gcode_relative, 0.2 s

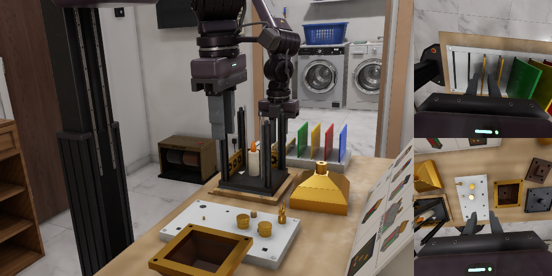R 492 -264 207, 0 0 -100, 0 -100 0, 28. L 429 233 32, 0 0 -100, 100 0 0, 21. Base. Camera 758 -798 376, -47 83 -29, 88 47 -6

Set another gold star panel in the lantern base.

T2 G91 G1 X0.4 Y-0.4 Z-1.5 A0.0 B0.0 C0.0 S0.0
